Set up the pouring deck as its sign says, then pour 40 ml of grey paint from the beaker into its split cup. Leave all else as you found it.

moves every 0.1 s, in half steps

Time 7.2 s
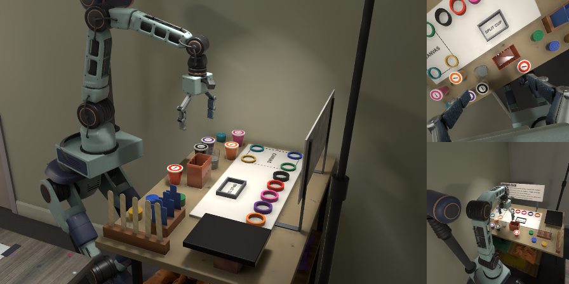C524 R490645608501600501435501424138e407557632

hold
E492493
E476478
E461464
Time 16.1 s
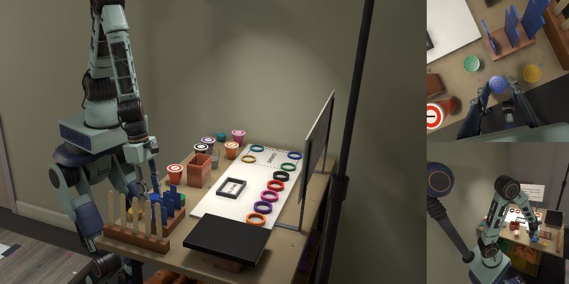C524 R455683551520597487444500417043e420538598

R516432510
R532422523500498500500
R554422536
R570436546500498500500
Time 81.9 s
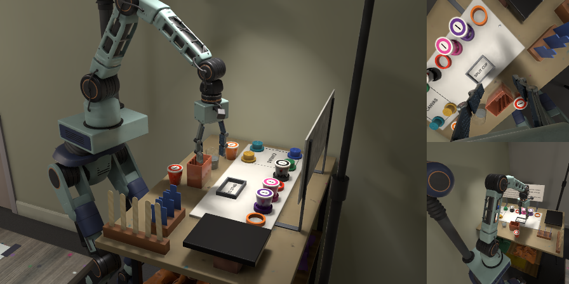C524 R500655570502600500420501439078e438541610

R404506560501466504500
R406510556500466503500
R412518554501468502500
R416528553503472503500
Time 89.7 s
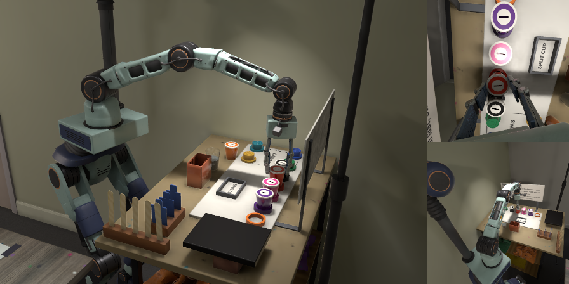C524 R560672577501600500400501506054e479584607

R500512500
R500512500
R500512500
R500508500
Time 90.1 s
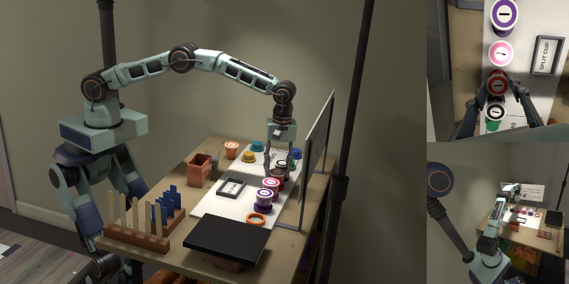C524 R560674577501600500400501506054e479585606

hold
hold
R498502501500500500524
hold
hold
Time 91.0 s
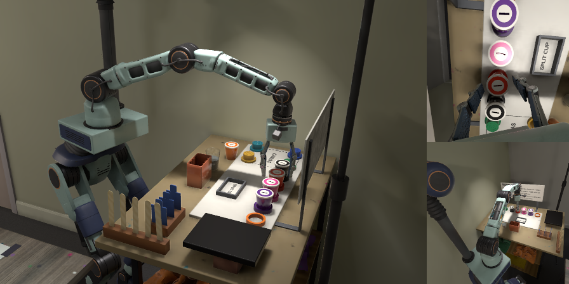C524 R560674577501600500400501506078e479585606

R500482500
R498466504
R492452512500498500500
R480450532498490501500
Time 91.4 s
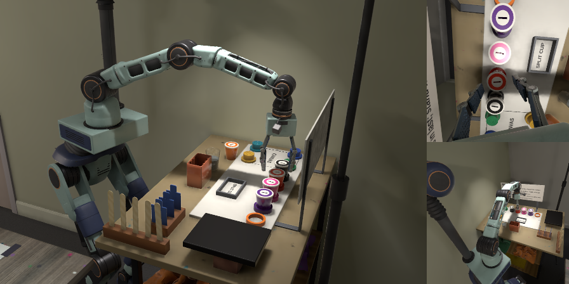C524 R559668578501600500400501506078e478581607

R467456557497480500500
R455470577494470500500
R449480585494464500500
R449486591496460501500
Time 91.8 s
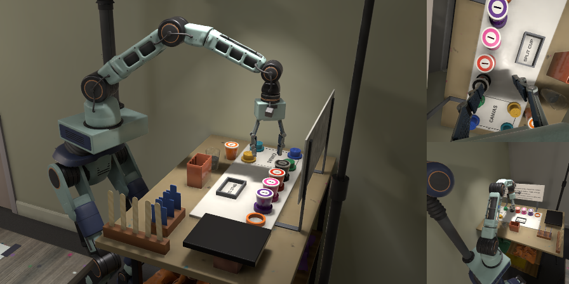C524 R551661593502600497401502485078e469563617

R447492589496460501500
R449498591496460501500
R447502589494460500500
R447504589496460498500
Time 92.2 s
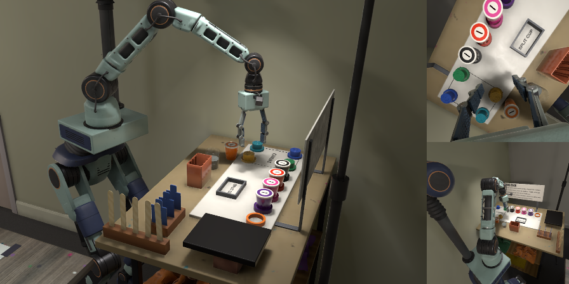C524 R539660612504600493410501456078e459551626

R449506588497462500500
R452510585497464500500
R455516580497466500500
R460518571499472498500
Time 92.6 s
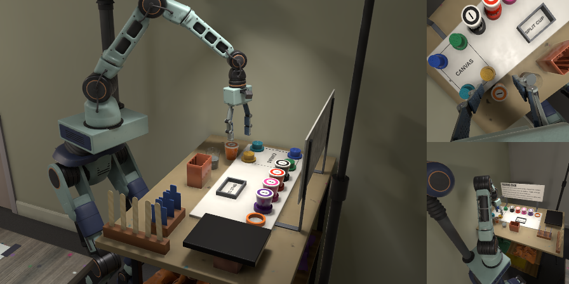C524 R529662631508599492425501433078e450544632

R468522556499484498500
R479524537500494500500
R490522516
R498516504
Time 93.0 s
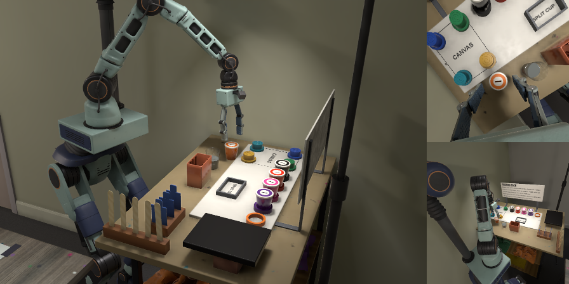C524 R524667639509599492431501428078e449543635

R500508500
hold
hold
hold
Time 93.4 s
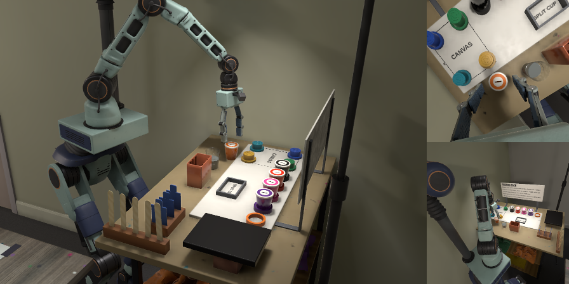C524 R524668639509599492431501428078e450544635

R500500500500498500500
hold
hold
R500510500
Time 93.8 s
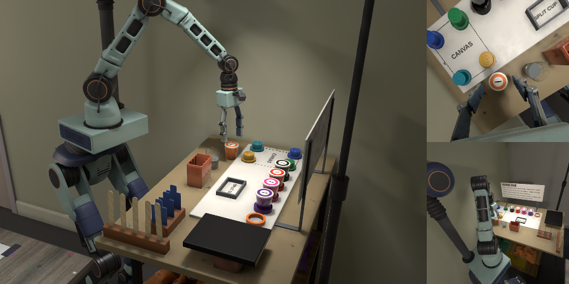C524 R524668639509599492431501427078e450544635

R500522500
R500536500
R501540502
R500532500
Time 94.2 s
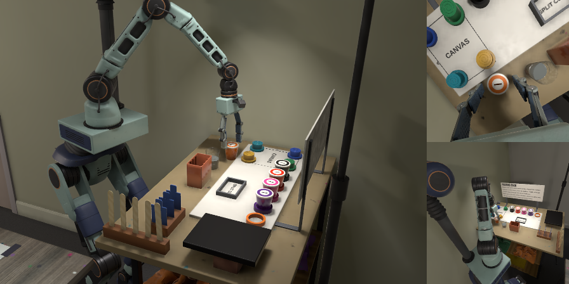C524 R524676639509599492431500427078e453546636

R500520500
hold
hold
R500500500
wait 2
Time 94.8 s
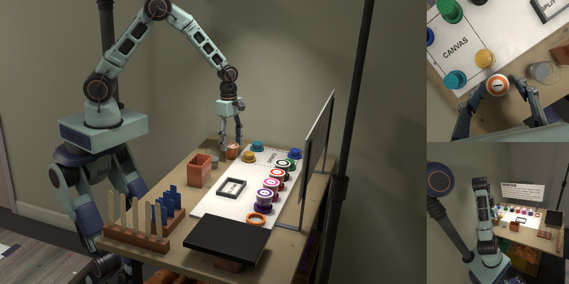C524 R524678639509599492431501427078e455547636

hold
R500500500500500500468
hold
hold
hold
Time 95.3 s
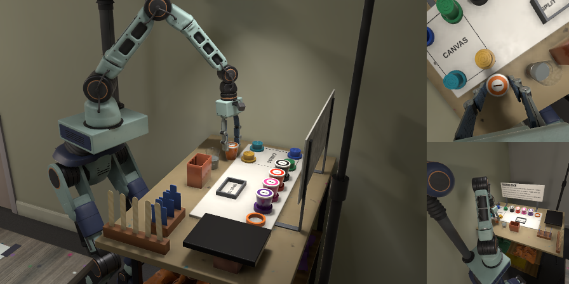C524 R524678639509599492431501427054e455547636

hold
hold
R500492500
R500478500
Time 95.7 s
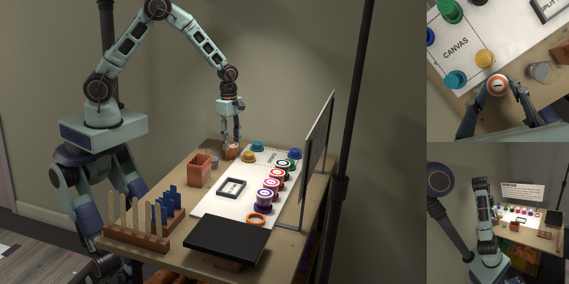C524 R524676639509599492431501427054e455547636

R502456499500502500500
R500432497500506500500
R503422485500508500500
R505428462500512500500
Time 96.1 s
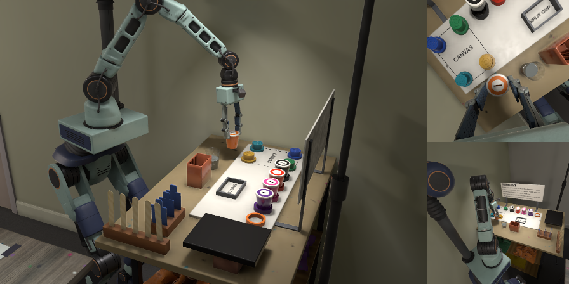C524 R524662637509599492428501431054e448542635

R508446433500518500500
R510462407500524500500
R513476395500526500500
R513484392500528500500
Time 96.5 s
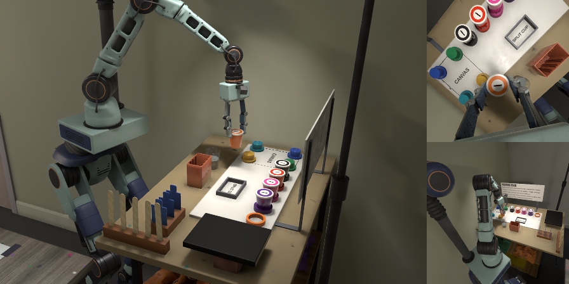C524 R527655617508599491417501444054e445541630

R513486389498528501500
R512488390498528501500
R512490390500528500500
R513490389499528498500
